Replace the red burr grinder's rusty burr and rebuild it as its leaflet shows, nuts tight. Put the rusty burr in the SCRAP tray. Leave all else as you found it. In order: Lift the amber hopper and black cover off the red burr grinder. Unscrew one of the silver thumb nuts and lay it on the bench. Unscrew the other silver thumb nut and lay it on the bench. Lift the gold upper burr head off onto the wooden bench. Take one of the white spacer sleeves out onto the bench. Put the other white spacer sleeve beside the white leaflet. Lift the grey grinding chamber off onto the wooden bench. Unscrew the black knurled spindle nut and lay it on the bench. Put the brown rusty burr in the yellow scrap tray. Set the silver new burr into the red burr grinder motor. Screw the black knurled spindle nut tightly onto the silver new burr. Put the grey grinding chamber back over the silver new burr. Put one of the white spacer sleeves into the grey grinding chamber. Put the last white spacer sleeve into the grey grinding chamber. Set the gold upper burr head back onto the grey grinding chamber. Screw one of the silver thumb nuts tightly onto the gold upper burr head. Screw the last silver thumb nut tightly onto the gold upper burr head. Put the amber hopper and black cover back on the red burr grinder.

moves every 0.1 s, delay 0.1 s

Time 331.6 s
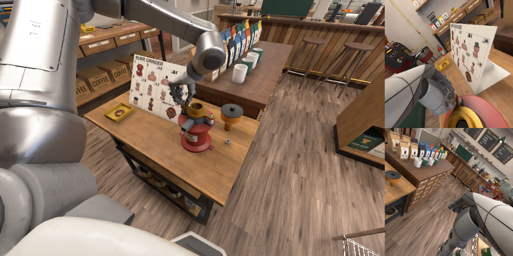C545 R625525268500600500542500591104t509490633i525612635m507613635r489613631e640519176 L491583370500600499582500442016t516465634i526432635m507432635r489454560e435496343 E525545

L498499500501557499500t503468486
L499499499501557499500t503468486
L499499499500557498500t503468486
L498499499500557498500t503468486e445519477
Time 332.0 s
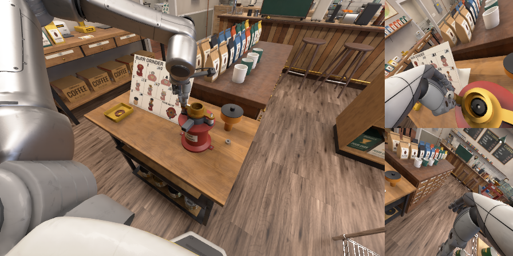C545 R625525268500600500542500591104t509490633i525612635m507613635r489613631e640519176 L491583370498600499510499400016t516465633i526432635m507432635r489454560e414499338 E525545

L499499499500552498500t503469486
L499499499500543498500t503469486
L499499499501531498500t503469487
L500499499501515497500t503469487
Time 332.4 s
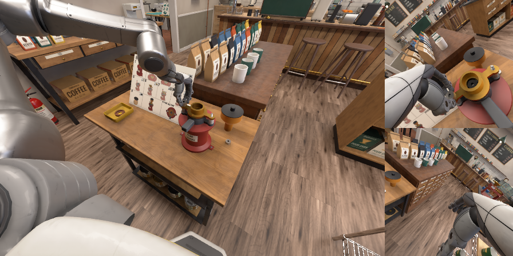C545 R625525268500600500542500591104t509490633i525612635m507613635r489613631e641519176 L491583370498600499438498421016t516464633i526432635m507432635r489454560e395507330 E525545

L500498499500504498500t503469487
Lt503469486
Lt503469486
Lt503469487
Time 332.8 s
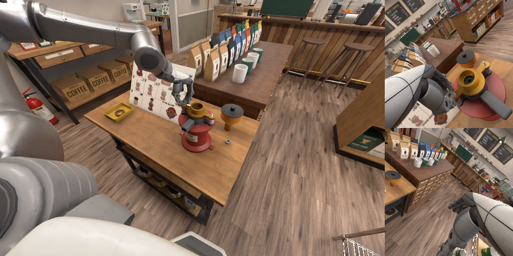C545 R625525268500600500542500591104t509490633i525612635m507613635r489613631e640519176 L491583370499600500428499430016t516465633i526432635m507432635r489454560e393509329 E525545

Lt502473489i498515495m499513495
Lt501488496i499506498m500505498
L500499499t500501500i499500500m501500500
Li499499500m500499500
L500499499500498500500i500499500m500499500
L500498499500489500500t500500499i500499500
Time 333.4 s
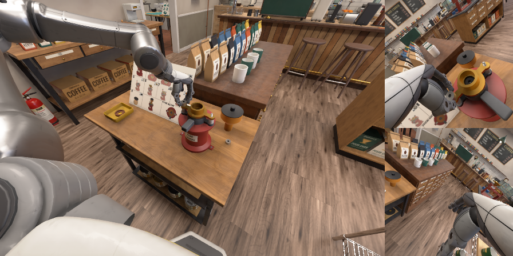C545 R625525268500600500542500591104t509490633i525612635m507613635r489613631e640519176 L491583370500600500429499429021t516467634i525430636m507430635r489454560e393509329 E525545

L499496499500476500500t500501500i500498500m500498500
L500495499500462500500t500503500i500496500m500496500e525480509
L500495499500452501500e539476515
L500496500501446501500i500499500m500499500r500501501e551477520
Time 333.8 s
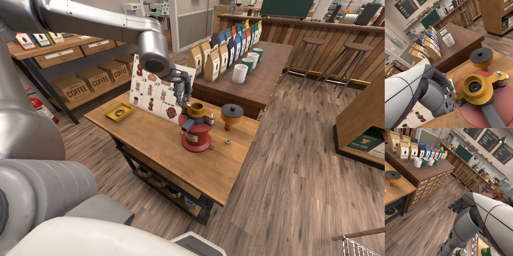C545 R625524268500600500542500591104t509490633i525612635m507613635r489613631e640519176 L491581370501600498465499407026t515469634i526427636m507427635r489454560e398504331 E525545

L500497501501443501500t500502500r500502505e560480522
L500499501501442502500i500501500r500503507
L500499500500442502500r500502507
L500499499500442502500t500501501r500500506e555498516
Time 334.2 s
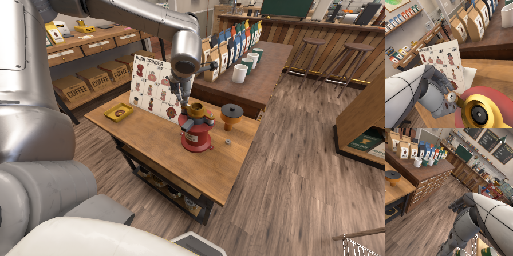C545 R625525268500600500542500591104t509490633i525612635m507613635r489613631e640519176 L491581371502600499547499412028t515471634i526427636m507427635r489457566e420496339 E525545

L499499500500443502500
L499500500500443502500
L499500500500443501500r500500501e529514513
L498500500500442500500
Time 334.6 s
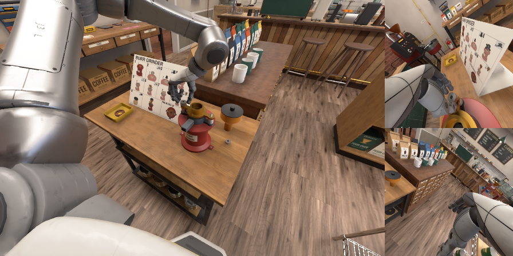C545 R625525268500600500542500591104t509490633i525612635m507613635r489613631e640519176 L491581371501600500599499490029t515472634i526427636m507427635r489456571e441499346 E525545

L498500500499442500500
L498500500499443500500e503517508
L498500500499443500500
L497500500499443500500
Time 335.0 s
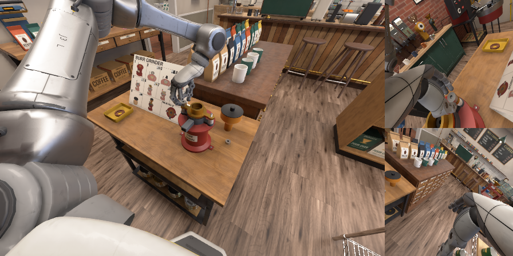C545 R625525268500600500542500591104t509490633i525612635m507613635r489613631e640519176 L491580371500600501572500569029t515472634i526427636m507427635r489456571e441506349 E525545

L497500500500443499500e476512502
L497500500500442499500
L497500500500442499500e462504493
L497500500500442499500
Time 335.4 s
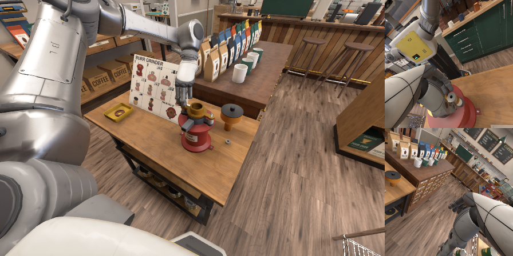C545 R625525268500600500542500591104t509490633i525612635m507613635r489613631e640520176 L491581371499600501493499600029t515472634i526427636m507427635r489456571e428509348 E525545

L497498499500443498500
L497499499500442498500e451497478
L498499499500443498500e451500475
L498501498500450498500
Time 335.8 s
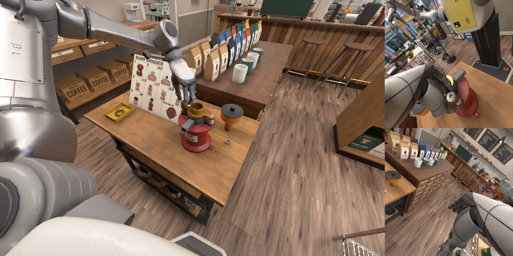C545 R625525268500600500542500591104t509490633i525612635m507613635r489613631e640520176 L490581371498600501427498568028t515472634i526427636m507427635r489456571e413508342 E525545

L499504499500460498500
L500504499500475498500e481504489
L499501499500490498500
L499500500
